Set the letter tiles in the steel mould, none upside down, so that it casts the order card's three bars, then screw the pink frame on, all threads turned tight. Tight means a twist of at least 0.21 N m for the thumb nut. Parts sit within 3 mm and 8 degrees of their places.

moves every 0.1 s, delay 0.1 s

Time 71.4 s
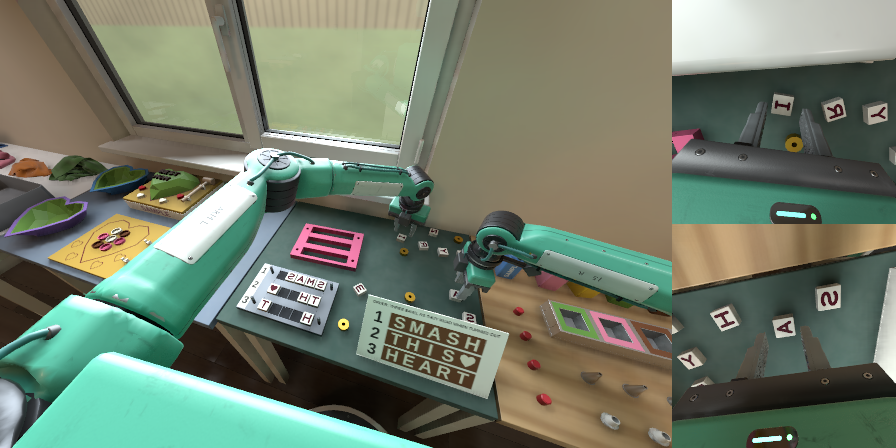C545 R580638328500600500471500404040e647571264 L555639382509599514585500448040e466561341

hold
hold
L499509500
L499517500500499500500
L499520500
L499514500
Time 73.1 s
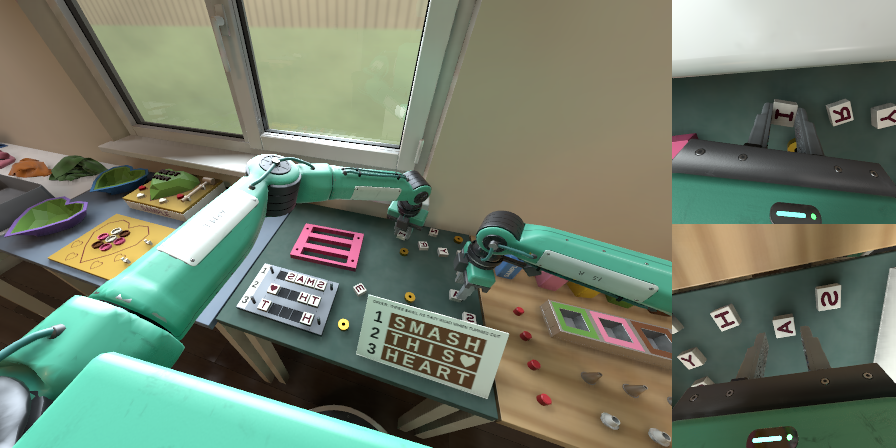C545 R580638328500600500471500404040e647571264 L554641381509599513584500445027e465562341

L454481470500522500500
L448487466500522500500e441486506
L447490465499521501500e443488502
L447493465499520501500e443489498
L446495465499520501500e444494495
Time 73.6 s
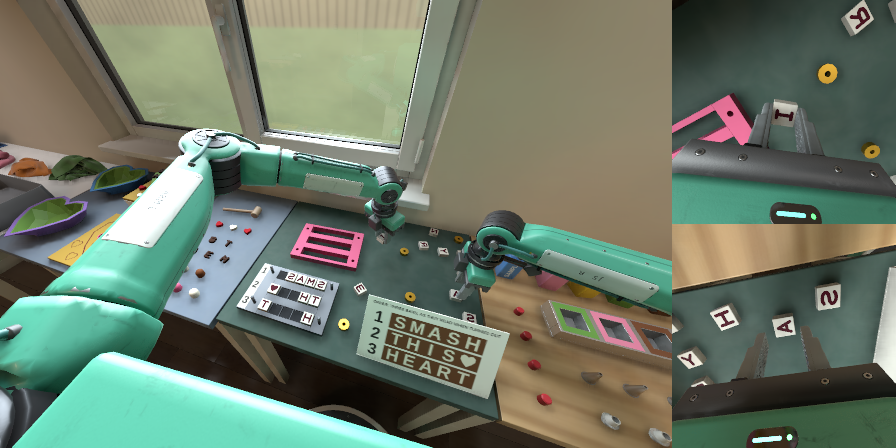C545 R581638328500600500471500404040e648571264 L532633367513599510559501419027e437553345

L445497465499520500500e443496491
L446497465500520500500e444495488
L446499464500520501500
L446499464500520501500
L446502465499520501500
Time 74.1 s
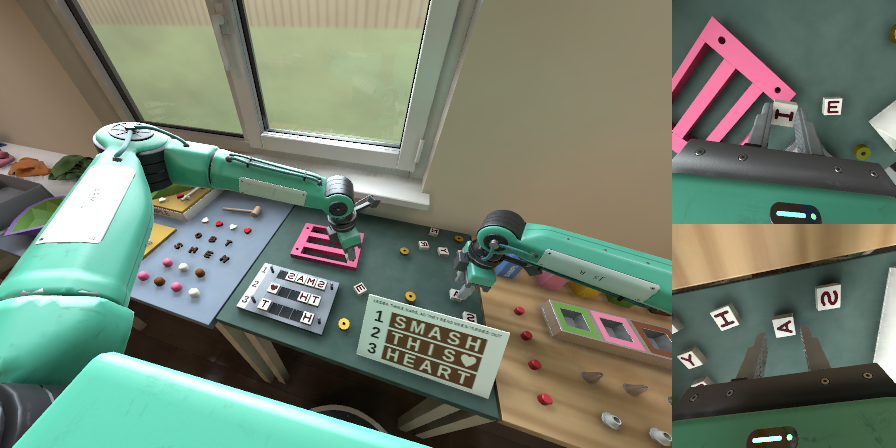C545 R581638329500600500471500404040e648571264 L505630350516599505527501404027e408548340

L446503465499520501500
L446506465500521501500e450503473
L448508466500522501500e453504471
L457511472500520501500e463506475
L468514479500517501500
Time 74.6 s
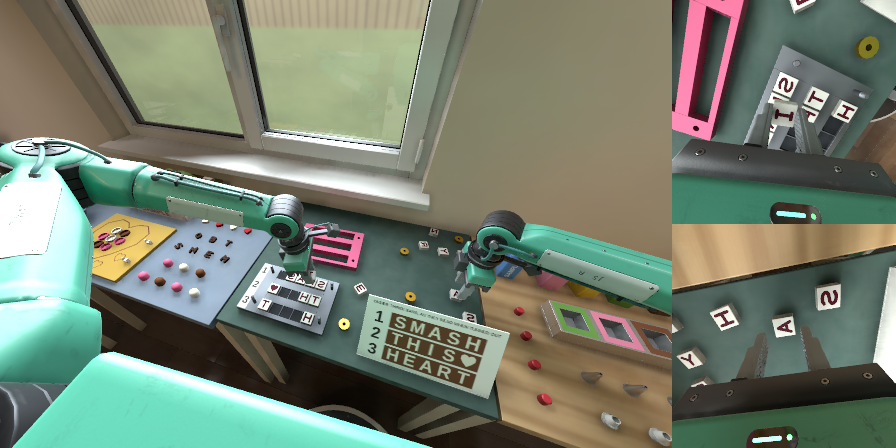C545 R581638329500600500471500404040e648571265 L478633332516599499490501401027e381550326

L481515488500512501500
L491513494499508500500
L498507498500504500500
hold
hold
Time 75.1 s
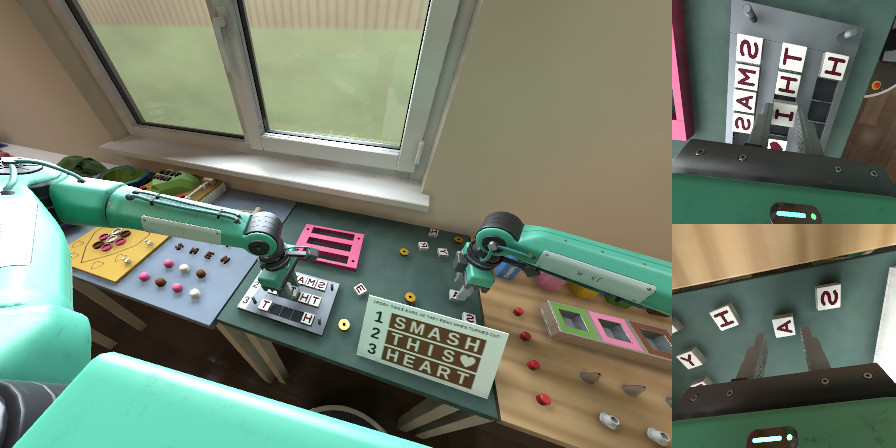C545 R581639329500600500471500404040e648571265 L469640326515599495470500405027e373555321

hold
hold
hold
L501499499
hold
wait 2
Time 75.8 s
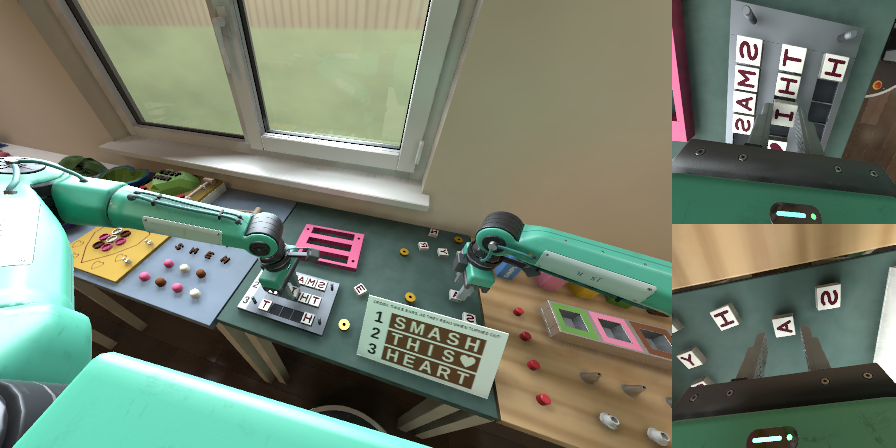C545 R581639329500600500471500404040e648571265 L469640326515599496470501405027e373555321

R500508498 L501503500501500505500
R500516498 L501507500503500509500
R501519498 L502509500502500507500
R501515499 L501510499501500503500
R499509498 L499510499
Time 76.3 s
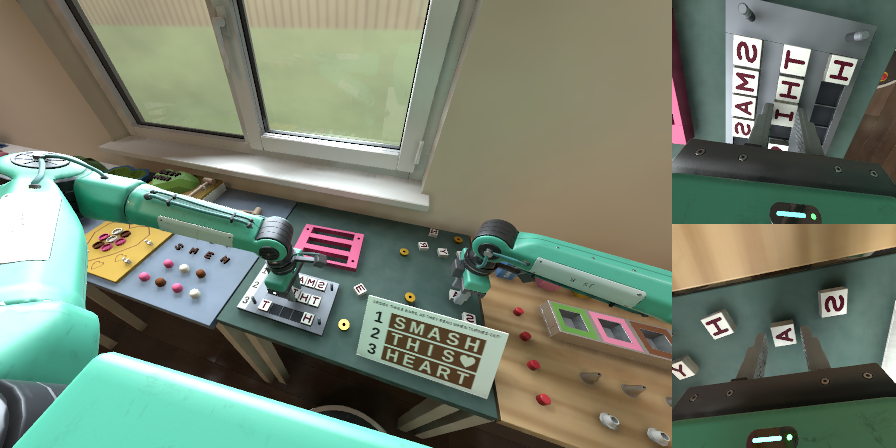C545 R581645328500600500471500404040e647574265 L470643326506600498470500405027e379554325

L499509498
R499501499 L499510498
L499509498
hold
hold
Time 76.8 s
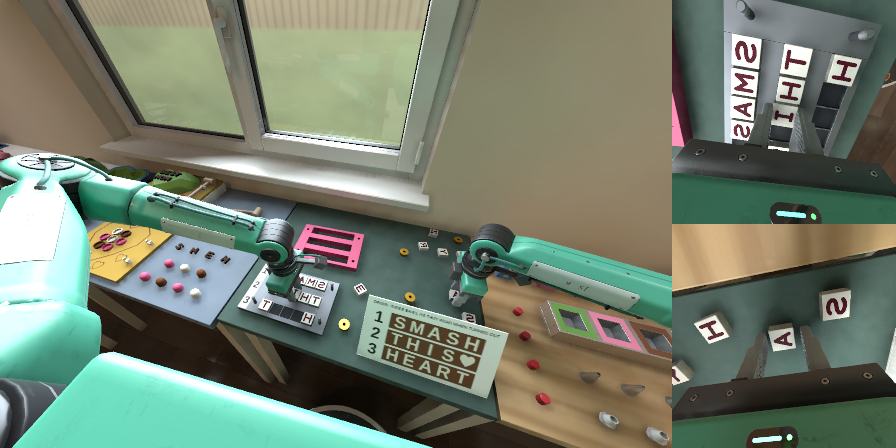C544 R581647329500600500471500404040e647575265 L470644327506600499470501405027e379555326

L499500498
R500499500 L499493497500500501500
L498492498501500504500e506492504
L497494499502500507500e515489509
L498501499502500506500e512496508
L499504500
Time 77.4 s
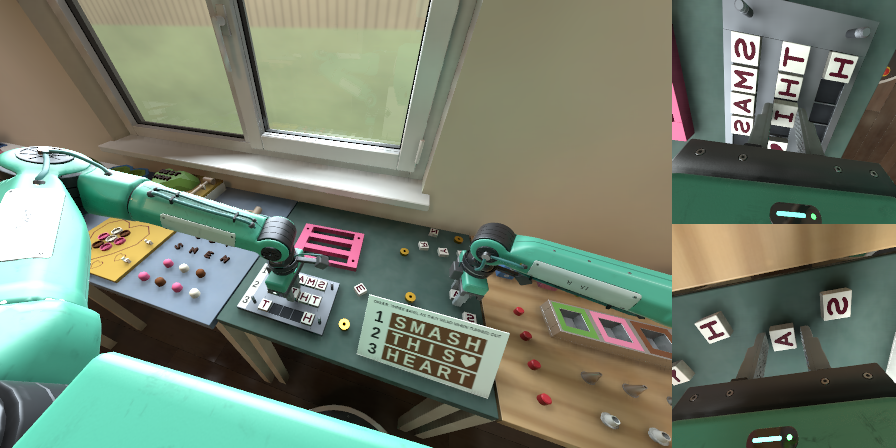C545 R581646328500600500471500404040e648575265 L469642326501600500470500405027e382553327

L499506499
L500504499
L500504499
hold
L500503499
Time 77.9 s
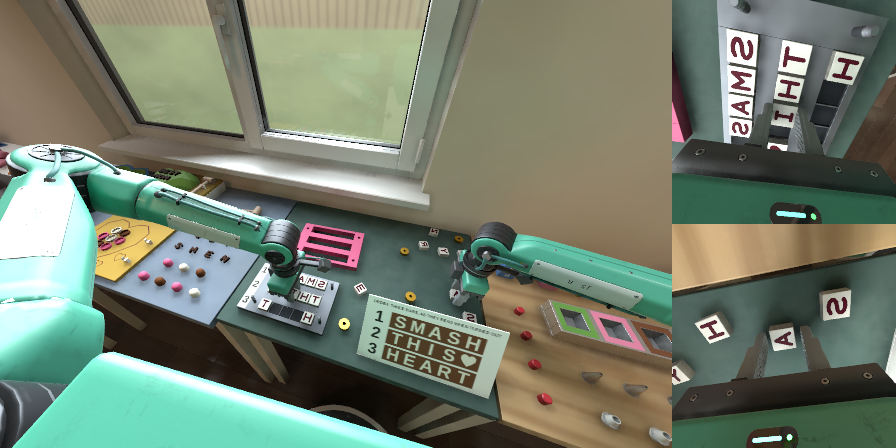C545 R581646328500600500471500404040e648574265 L469643326499600501470501405027e384553329

hold
hold
L500499499
L500495499
hold
L501497499
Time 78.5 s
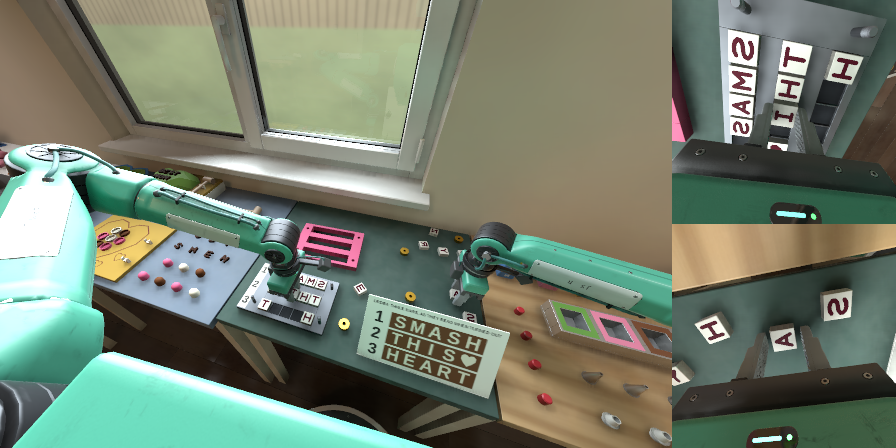C545 R581646328500600500471500404040e647575265 L469642326499600501470500405027e383553328

L501500499
L501502499
L500504499
L499505499
L499504499
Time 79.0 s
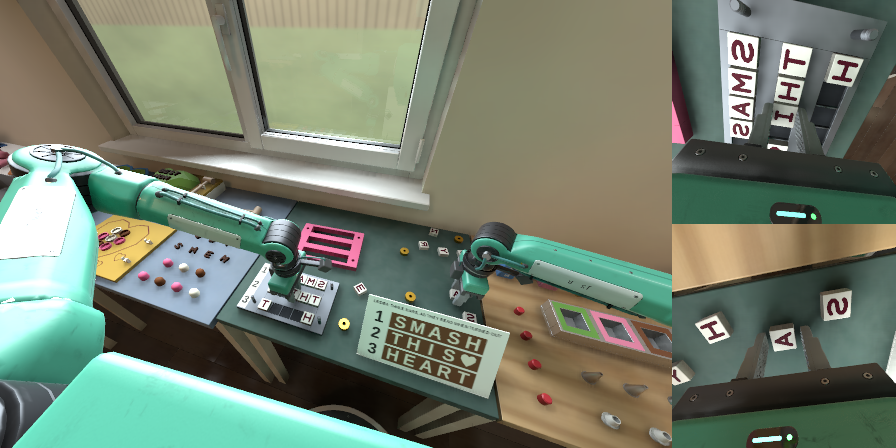C545 R581646328500600500471500404040e647574265 L469643326499600501470500405027e384553329

L500502499
L500502499
hold
hold
R500499499500500500477 L500502499500500500510
hold
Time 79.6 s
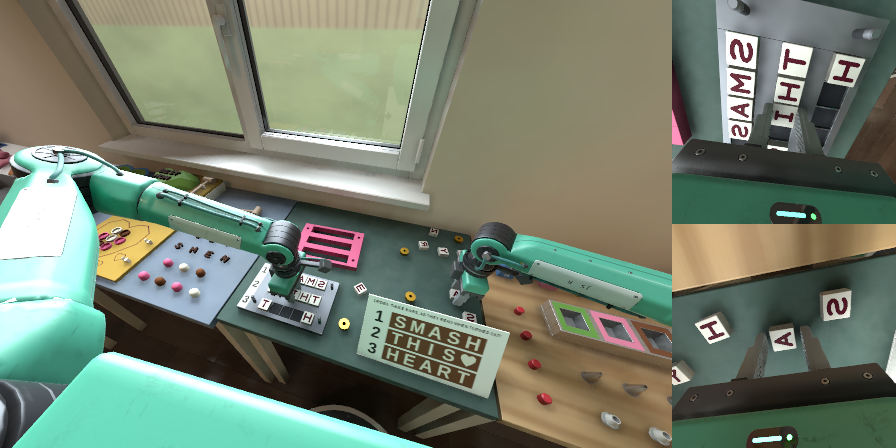C545 R581646328500600500471500404039e648575265 L469644326499600501470500405027e384554329

hold
hold
R499495499 L499497499
R500487500 L499489499
R494479502 L493479501
R483473507 L482471505500500500503e478485483
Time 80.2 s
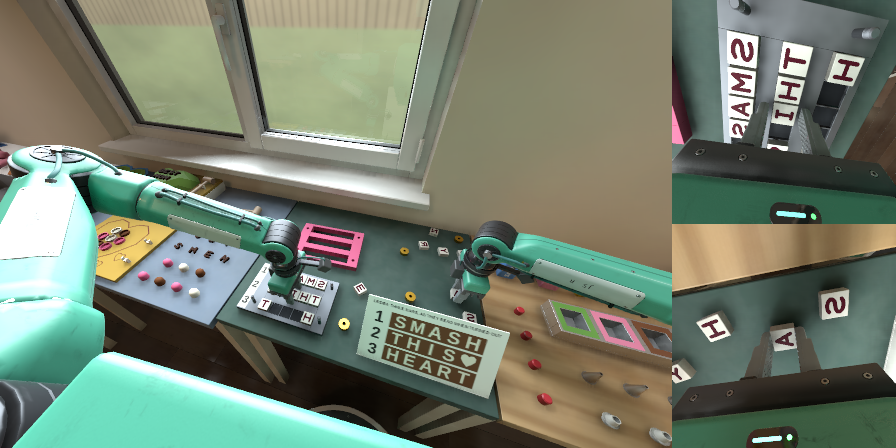C545 R581644328500600500471500404027e648574264 L469642326499600500470500405037e383553328

R467474512 L467467511e465484471
R451478517 L454466516e456488460
R440484517 L446467518e452495452
R436488514 L443468519e454502449
R436490510 L442468519e461506450
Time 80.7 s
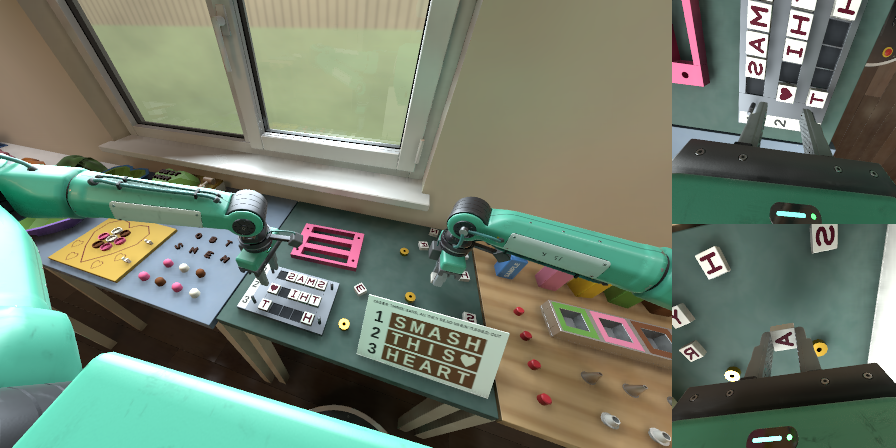C545 R562633335500600500471500404027e638571280 L452627333499600500470500405040e364547311

R436492506 L443469519e467509453
R435495502 L443470519e473512457
R435496499 L442471520e479511462
R435497495 L447473518500500500500
R436497492 L457477514
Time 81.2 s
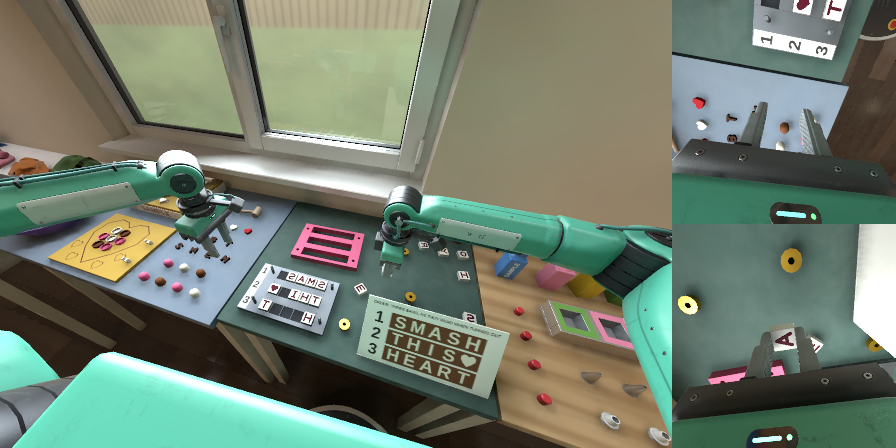C545 R529630338501600500471500404027e615572301 L422612343500600500470500405040e348553286

R437499487 L469483510
R438500484 L479489507
R438501480 L489493504
R439502477 L496496501
R441505473
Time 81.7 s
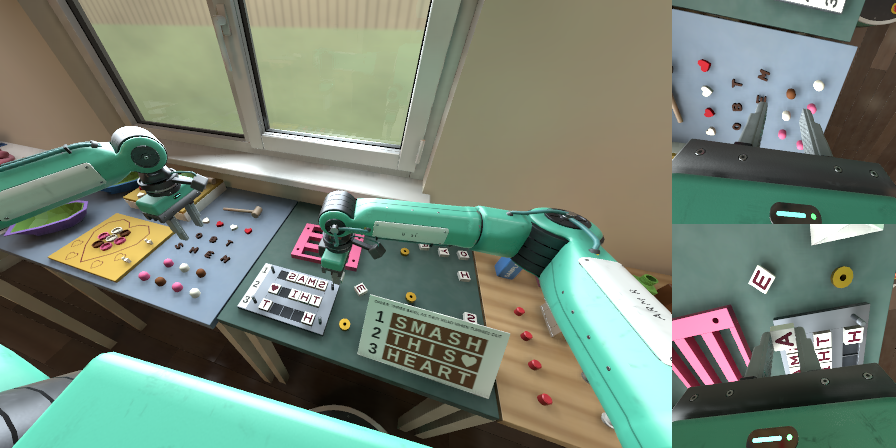C545 R496629331500600500471500404027e588573313 L407604348501600500470500405040e345556279

R443507470
R450510471
R461513474
R476514481
R489513489
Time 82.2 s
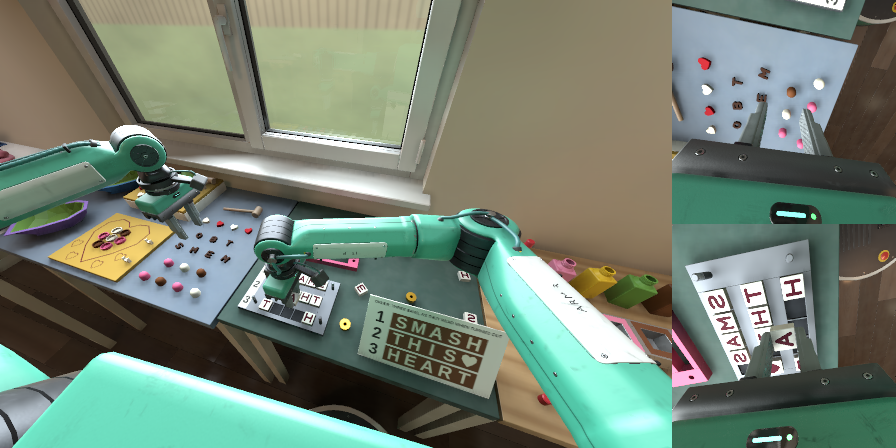C545 R469634317500600500471500404027e562577316 L407604349500600500470500405040e345556279

R497510495
hold
hold
R500499499
hold
hold
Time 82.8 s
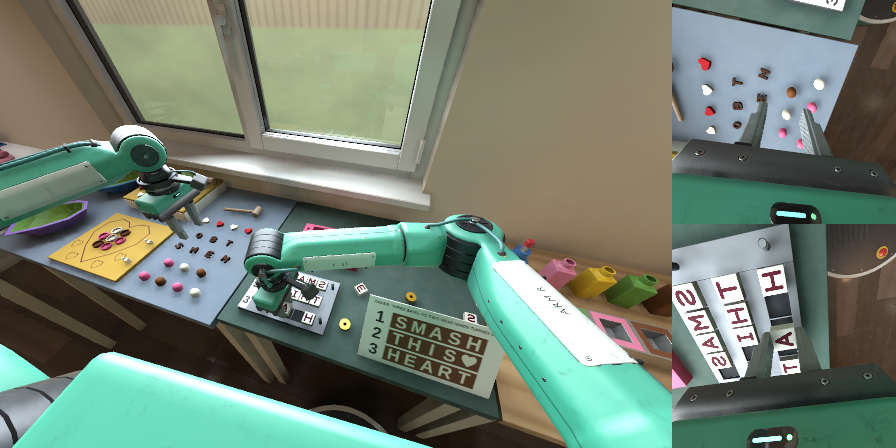C545 R465639314500600500471500404027e559580316 L407604349500600500470500405040e345556279

hold
R502499499
R503499499 L502498499
hold
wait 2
R500501499 L500499498
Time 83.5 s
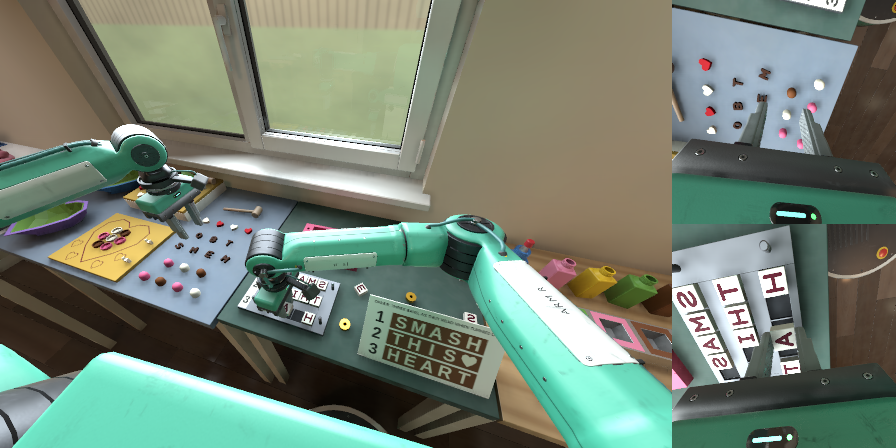C545 R466639314500600500471500404027e559580316 L407604349500600500470500405040e345555279

R500503499
R500507499
R500509499
R501510499
R501508499
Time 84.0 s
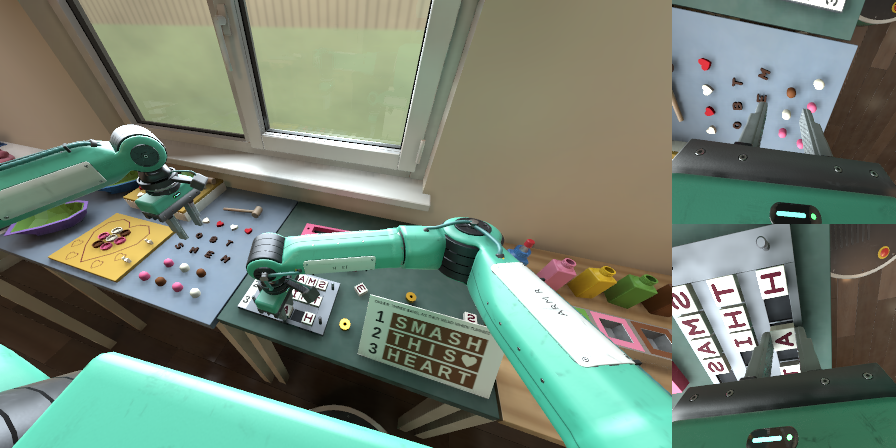C545 R466642314500600500471500404027e559581316 L407604348500600500470500405040e345556279

R501505499
hold
hold
R500500499501501500510
hold
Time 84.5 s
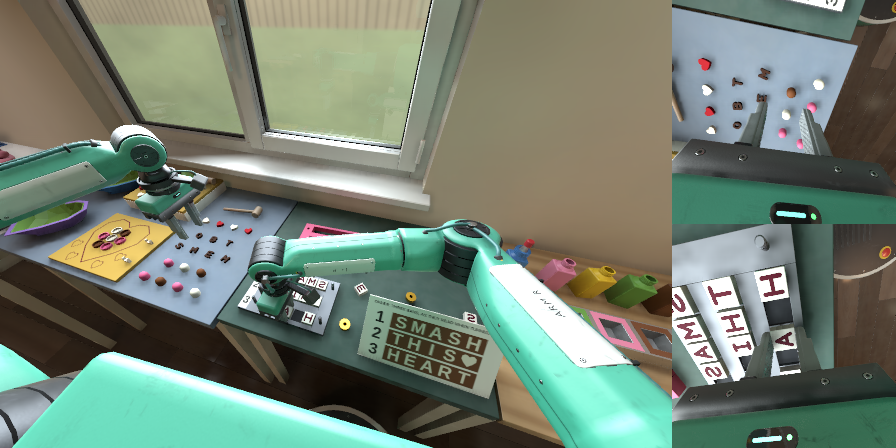C545 R466644314500600500471500404028e559582315 L407604348500600500470500405040e345556279

R500500499500500500500
hold
R501495499
R501488499
R507480503500500500503
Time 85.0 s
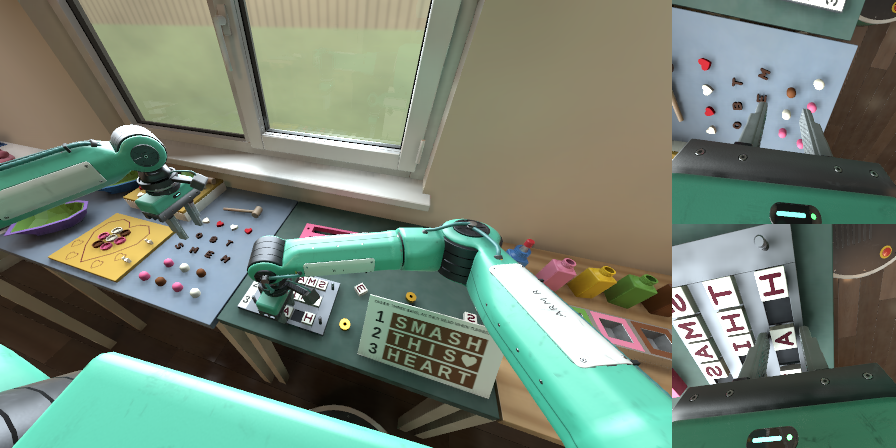C545 R466643314500600500471500404037e559582315 L407604348500600500470500405040e345556279

R519475509
R535475515
R549479519
R558484521500499500500
R562487519
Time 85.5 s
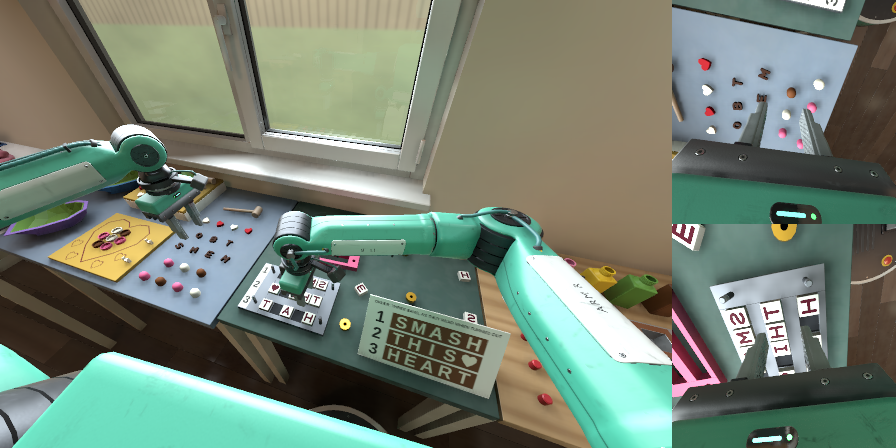C545 R481632321500600500471500404040e572576316 L407604348500600500470500405040e345556279

R564490515
R565491511
R566493507
R566494504
R566496501
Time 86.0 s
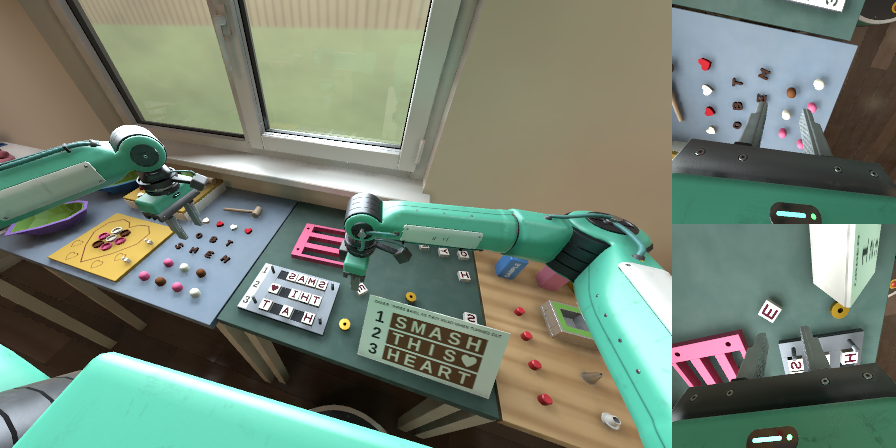C545 R514627328500600500472500404040e602571308 L407604348500600500470500405040e345556279

R566497497500499500500
R566498493
R566499490
R565500487
R564502483
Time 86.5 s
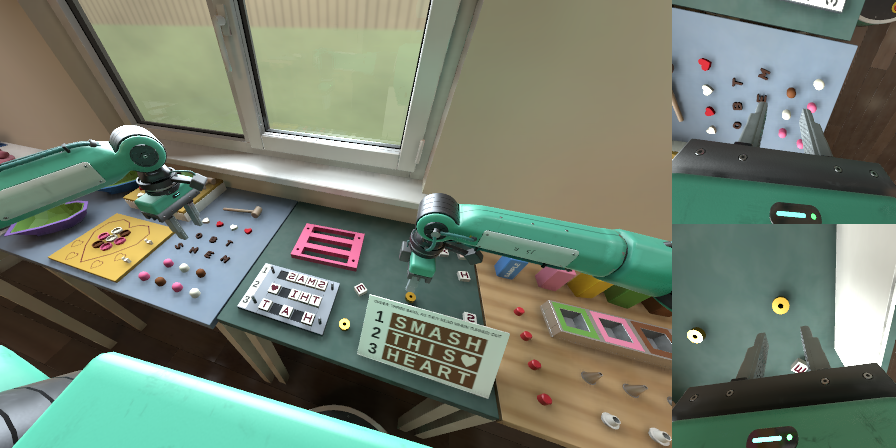C545 R548627326500600500473500404040e630570289 L406604348500600500470500405040e344556279

R563504479
R561506475
R554509475e529497447
R543512477e521496456
R529513483500499500500e513501468
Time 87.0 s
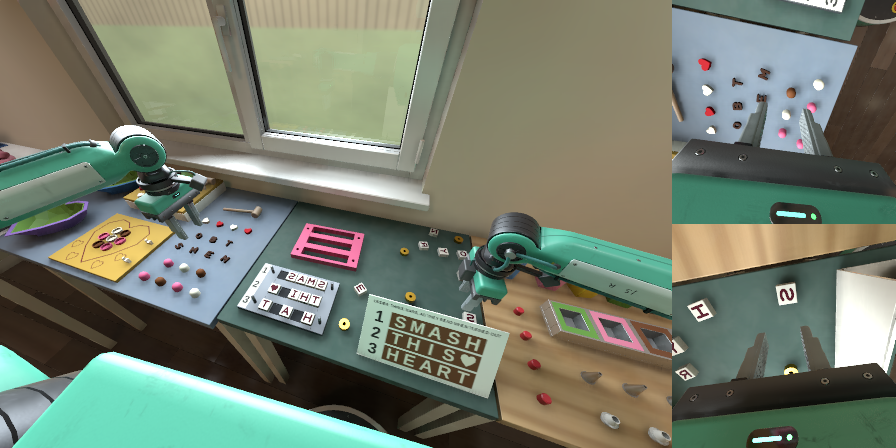C545 R578630316500600500473500404040e651569261 L406604349500600500470500405040e344556279

R516513490e506503483
R507509495e502504493
R503504498e499503500
Re499499502
hold
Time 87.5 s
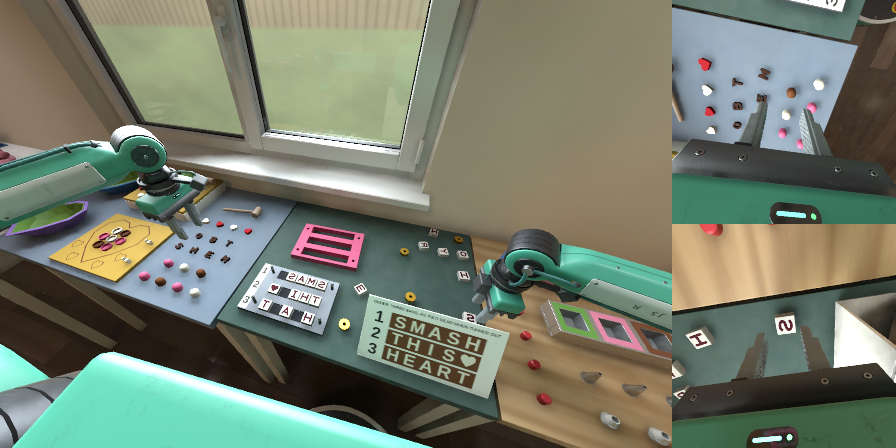C545 R585635312500600500473500404040e655570251 L406604349500600500470500405040e344556279

hold
hold
hold
R498515498500502500500
R497529497500504500500
R498529498
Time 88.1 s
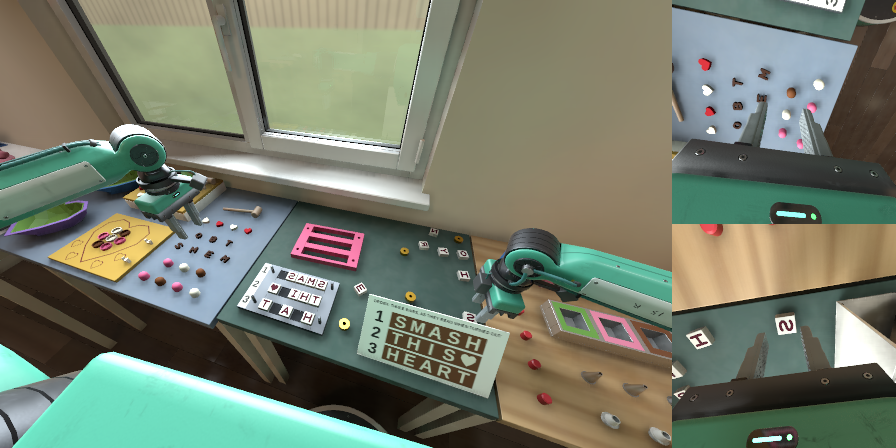C545 R584636312500600500472500404040e654570251 L406603349500600500470500405040e344556279

R500518499
R500509499
R500504498500500500477
R500501499
hold
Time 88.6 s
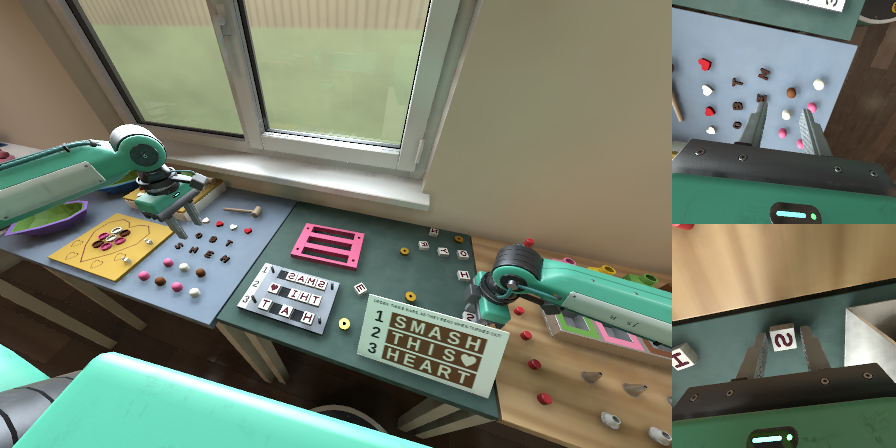C545 R584646312500600500470500405039e654574252 L406603349500600500470500405040e344556279

hold
R500498499
R500491499
R498483500
R489475504
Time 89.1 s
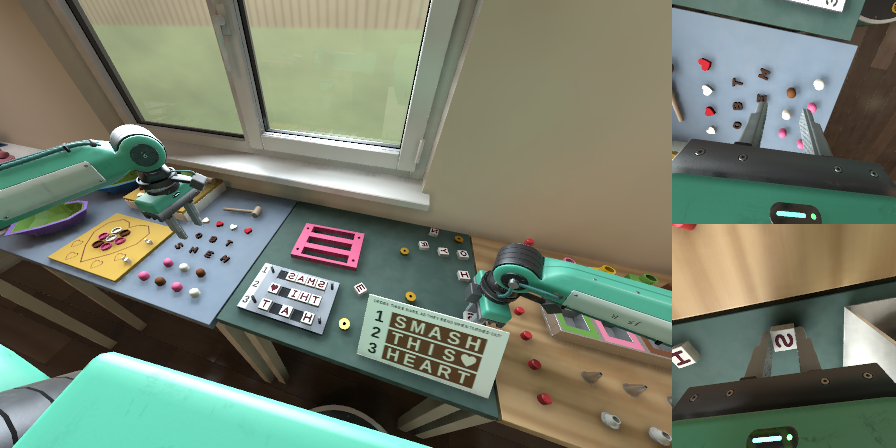C545 R584644312500600500470500405027e654573252 L406603349500600500470500405040e344556279

R477472509
R460475515
R446481519
R438486520e463501561
R436489518e459498559
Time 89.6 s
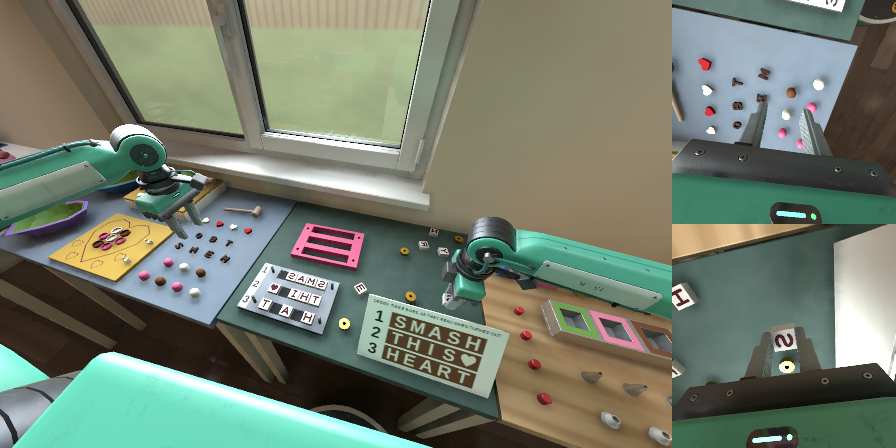C545 R565632319500600500470500405027e647572267 L406603349500600500470500405040e344556279

R436492515
R436493513
R435494512
R435496511
R434498509
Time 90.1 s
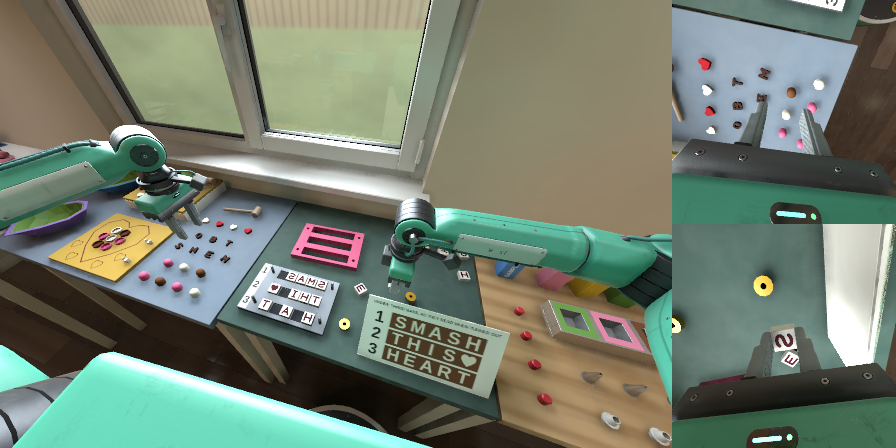C545 R531629326500600500470500405027e623572295 L406604348500600500470500405040e345556279

R434498507501499500500
R434499506
R435500504
R435502502
R435503501
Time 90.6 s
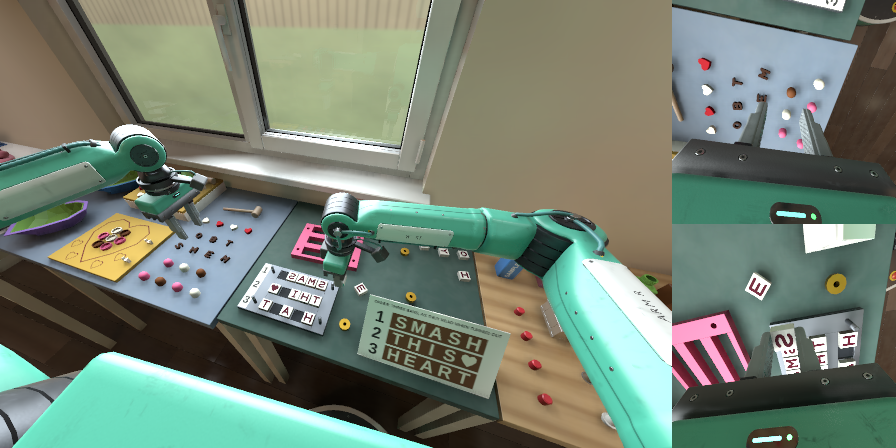C545 R497629330501600500471500404027e592574312 L407604348500600500470500405040e345556279

R435506499
R437509497
R448513496
R461516496
R479516497
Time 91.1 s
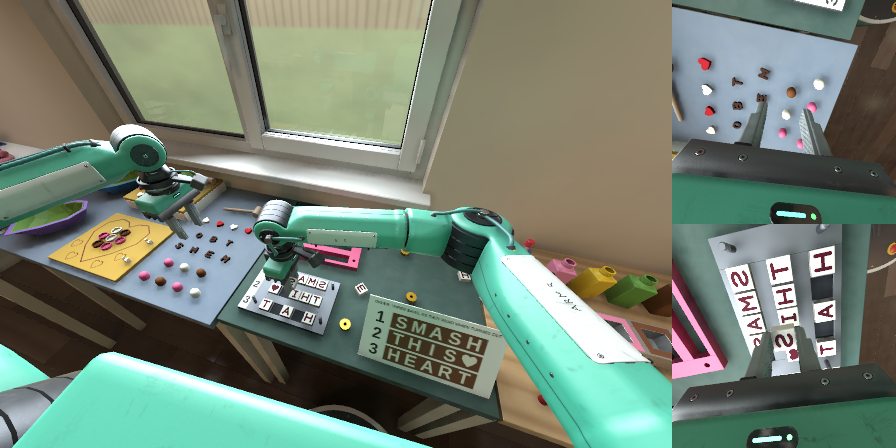C545 R466634329501600500471500404027e561576317 L407604348500600500470500405040e345556279

R492513498
R499507499
hold
hold
hold
R501501500
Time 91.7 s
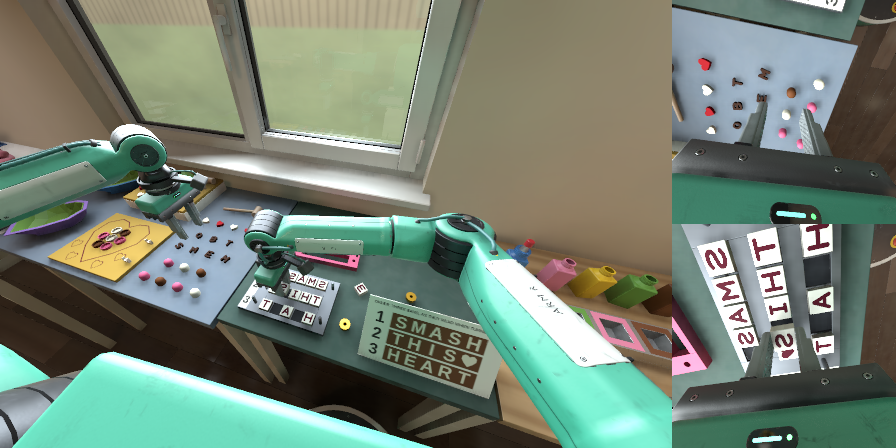C545 R462638328500600500471500404027e555579316 L407604348500600500470500405040e345556279

R502503500500499500500
R502507499
R501509499
R501509499
R500508499
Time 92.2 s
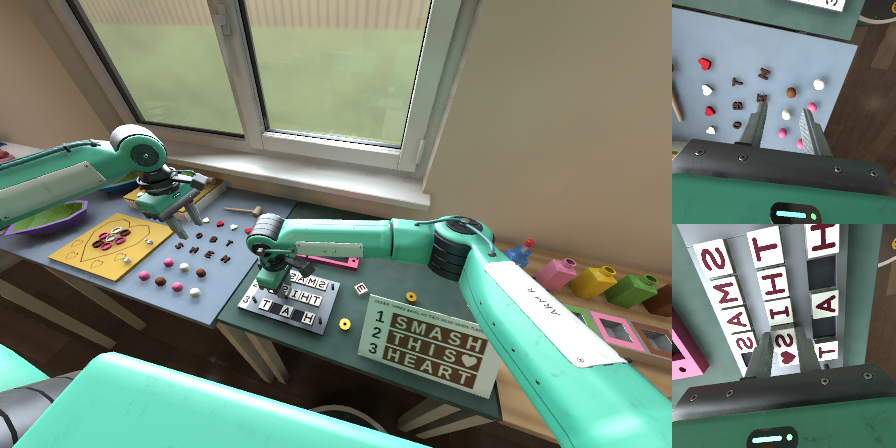C545 R462642328500600500471500404027e555580316 L407604348500600500470500405040e345556279

hold
R501501499
hold
hold
R501500499500500500510
hold
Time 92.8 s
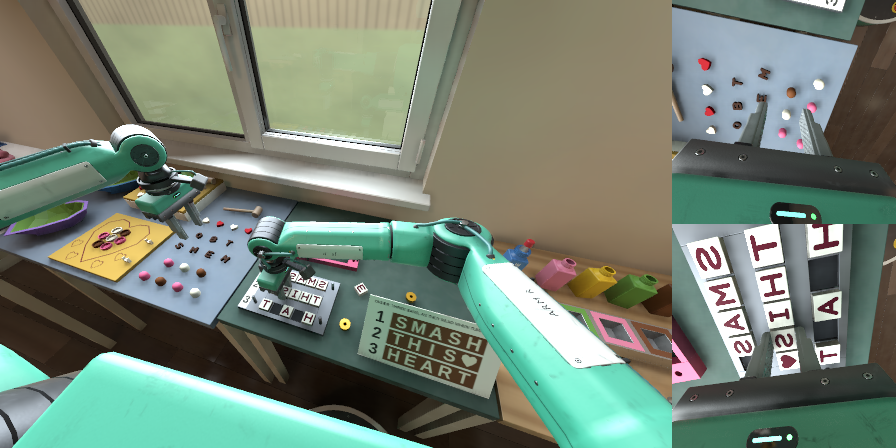C545 R462643329500600500471500404027e555581315 L407604348500600500470500405040e345556279

hold
hold
R501495499
R501487499
R508479500
R522475501500499500503
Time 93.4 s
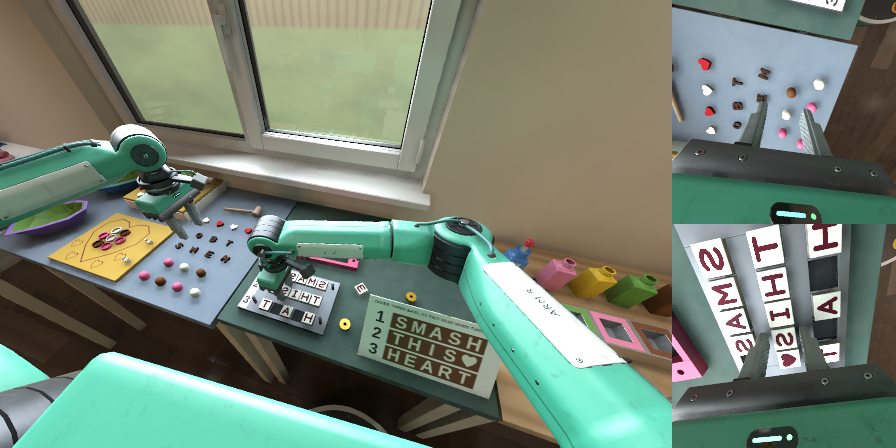C545 R462642328500600500471500404037e555580315 L407604348500600500470500405040e345556279

R540478504500498500500
R556484506500497500500
R565490506500497500500
R568495506500497500500
R568498506
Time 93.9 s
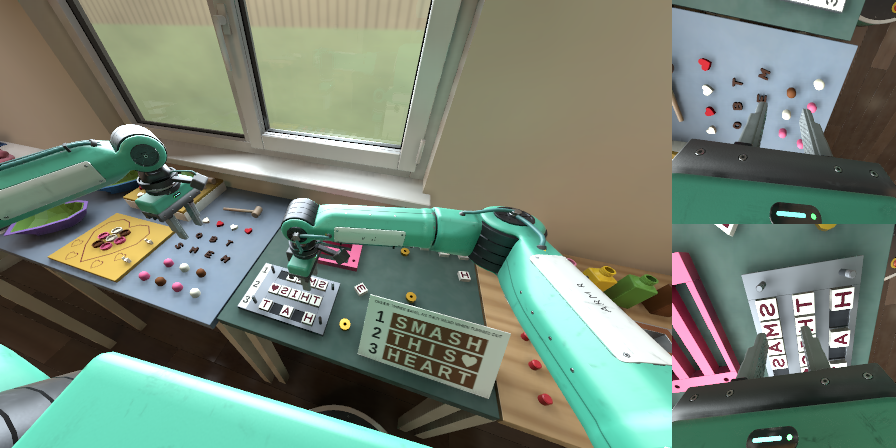C545 R484632331500600500475500403040e576575315 L407603348500600500470500405040e345556279

R569499507500498500500
R569500507499498500500
R568501507499498500500
R568502506500498499500
R568503506500498499500
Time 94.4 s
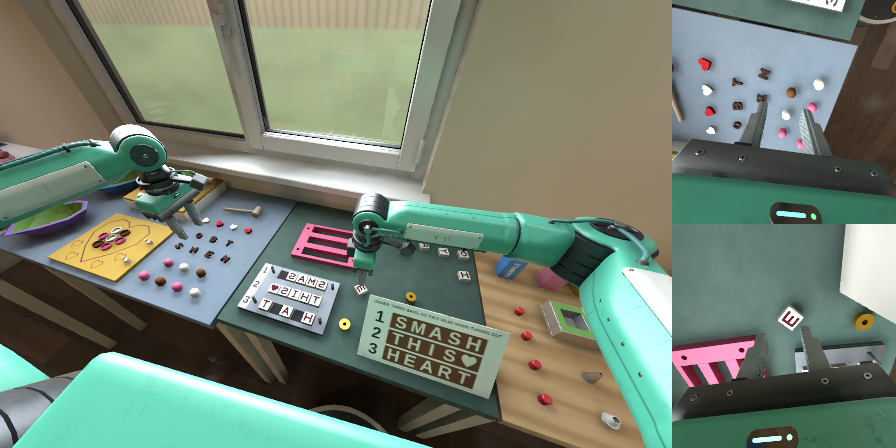C545 R519632336499600500479500402040e608573305 L407603348500600500470500405040e345556279

R569504506500498500500
R568504506500497500500
R568504507
R568504507500498499500
R568504507500498500500
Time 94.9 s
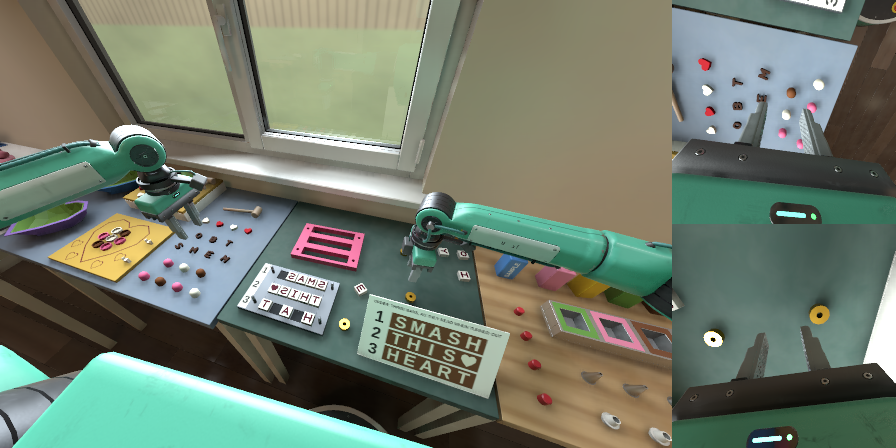C545 R554635340500600500483500401040e631572287 L406603348500600500470500405040e344556279

R568504506500497500500
R563504506
R552504504500498500500e515497478
R538503503500498500500e510496485
R525501502
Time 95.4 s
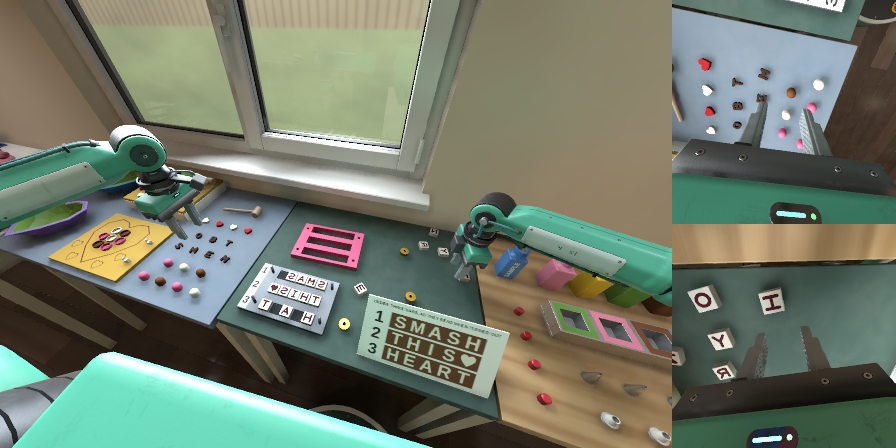C545 R586637344500600500487500401040e644571271 L406604349500600500470500405040e344556279

R514500501500499499500
hold
R501500499
hold
hold
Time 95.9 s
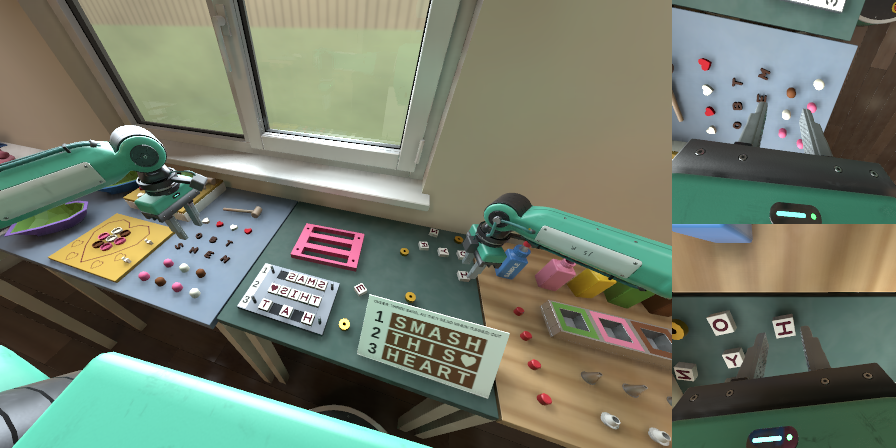C545 R593638345500600500489500401040e646570268 L406604349500600500470500405040e344556279

hold
R500508499
R500517498
R500520498
R500515499
R500508500
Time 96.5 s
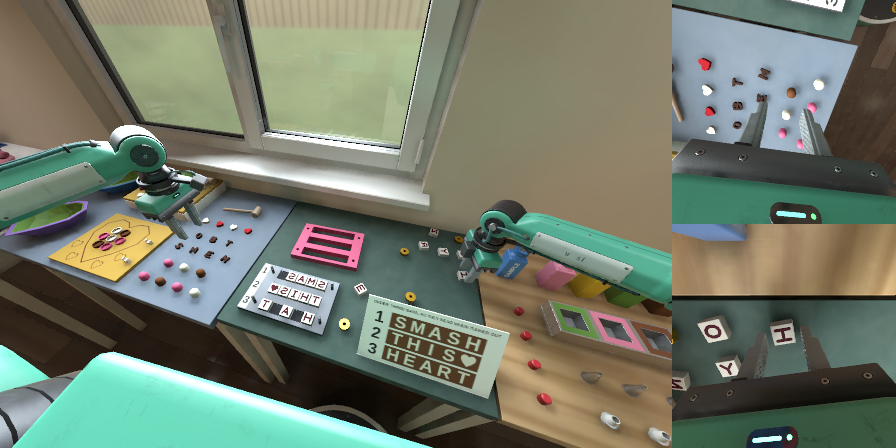C545 R593644344500600500489500401040e646573269 L406604349500600500470500405040e344556279

R500504499501500500477
hold
hold
hold
R501498499
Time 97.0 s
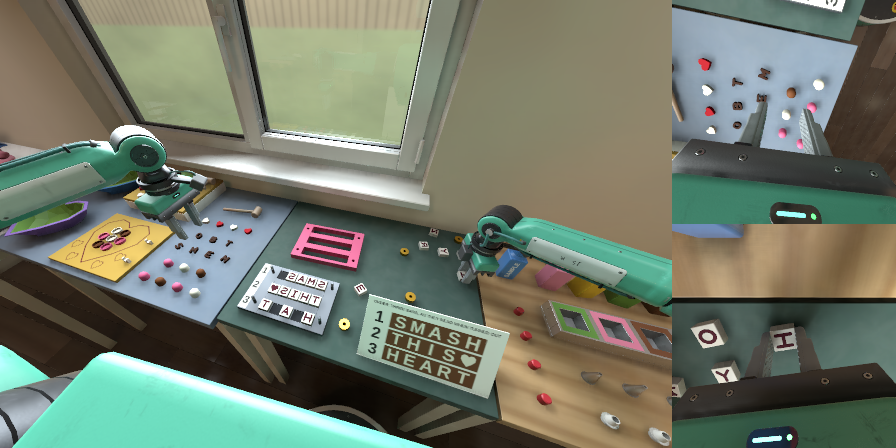C545 R593646344500600500489500401027e646574269 L406604349500600500470500405040e344556279

R501491499
R498483499
R489475499500501500500
R477471499
R459473499500502500500
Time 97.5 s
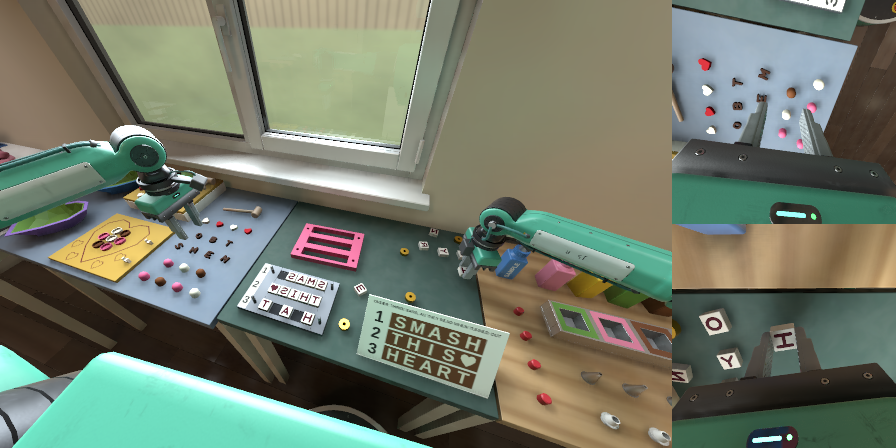C545 R590639344500600501488501401027e646572269 L406604349500600500470500405040e344556279

R444479499500503500500
R436485499e473496537
R435488499500502500500e470495538
R435491499500502501500
R435492499500502501500
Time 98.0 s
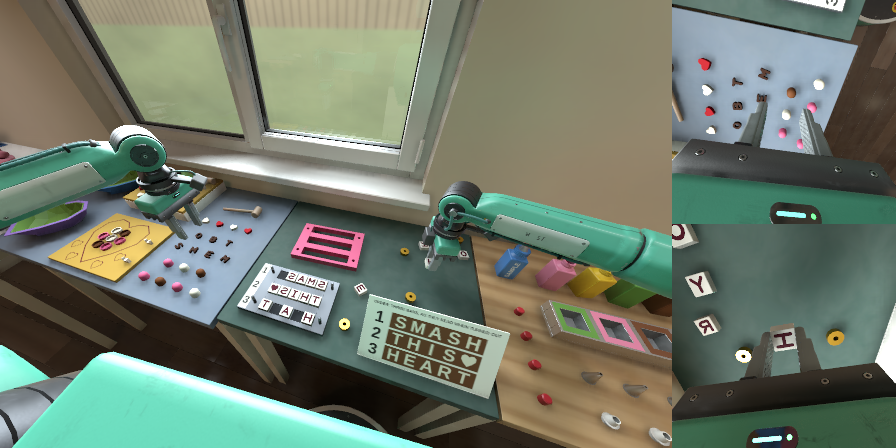C545 R561630344501600500484501401027e635568284 L406603348500600500470500405040e344555279

R435494499500502501500
R435496498500503500500
R435497498
R435497498500502500500
R435498499500502501500
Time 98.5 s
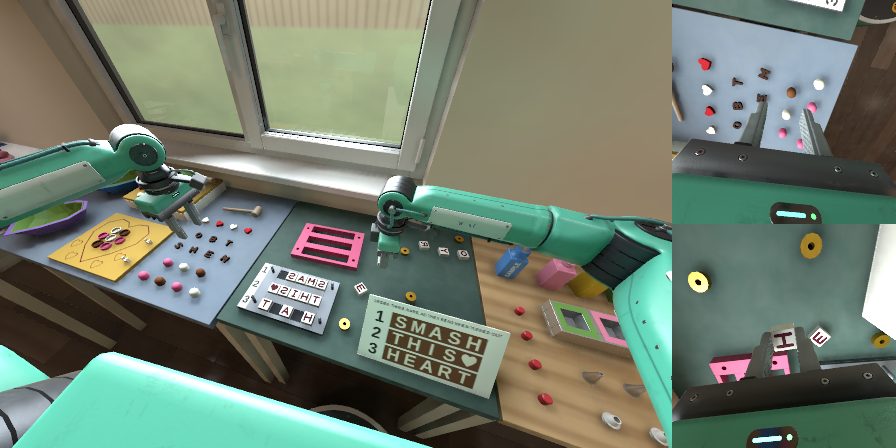C545 R527627343501600500480500402027e614569302 L406603348500600500470500405040e345556279

R435499499501502501500
R435500498501502500500
R435501498501502500500
R436503498500502500500
R436504499500502501500
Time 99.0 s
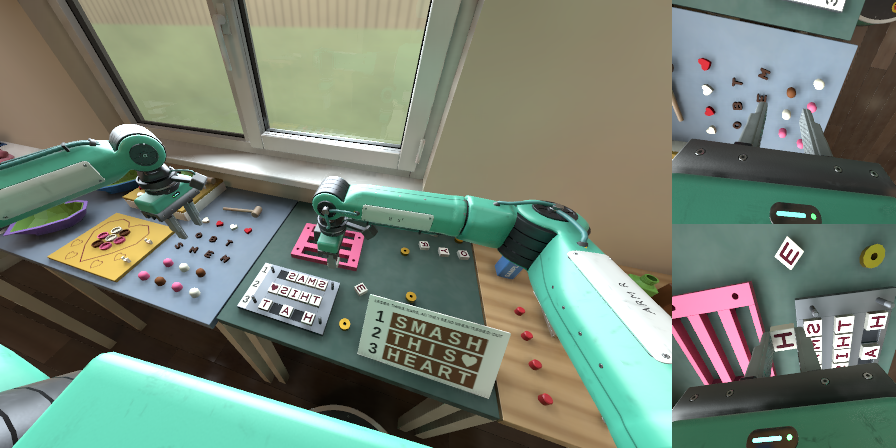C545 R492628343501600500476500403027e585570314 L407603348500600500470500405040e345556279

R436507499501503501500
R439510499
R449514498501502500500
R462516499501502501500
R479516500
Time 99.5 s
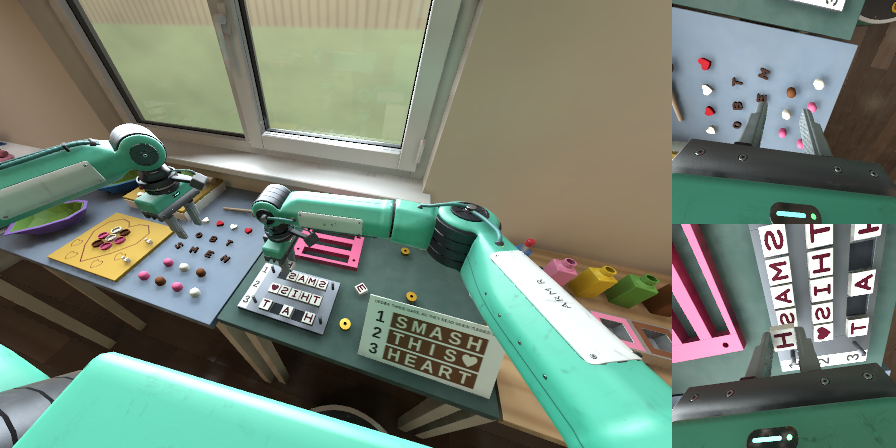C545 R462633342501600500472500404027e554573317 L407603348500600500470500405040e345556279

R493513500500501501500
R499507499
hold
R501499499
hold
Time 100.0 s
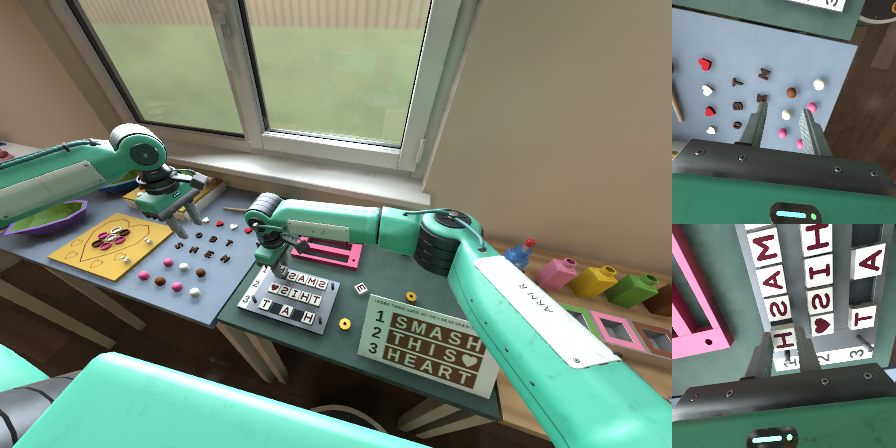C545 R458638342500600500471500404027e548576316 L407603348500600500470500405040e345555279

hold
R501501500
R502504500
R502507499
R501509499
R501509499
